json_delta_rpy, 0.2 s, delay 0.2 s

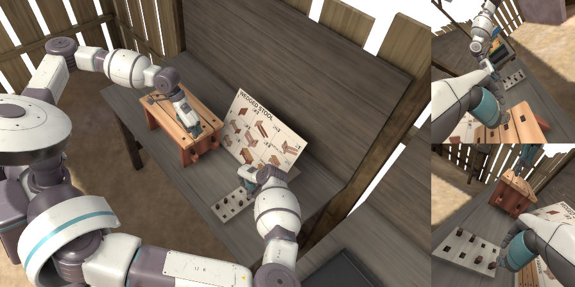R 656 -158 106, 3 0 -100, 11 99 1, 9, tips 21 37 153, 23 79 155, 8 54 93. L 588 129 249, 13 1 -99, -9 100 0, 9, tips 22 -37 153, 23 -79 155, 8 -55 93. Base. Camera 123 -634 1323, 37 48 -79, 79 -62 0

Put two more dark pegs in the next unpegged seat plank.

{"right": {"position": {"x": 0.4, "y": -3.3, "z": -5.1}, "rotation": {"roll": -0.1, "pitch": 0.4, "yaw": 0.1}}, "left": {"position": {"x": -2.5, "y": -39.8, "z": -23.8}, "rotation": {"roll": 0.2, "pitch": -0.8, "yaw": -0.5}, "grip": 0.07}}
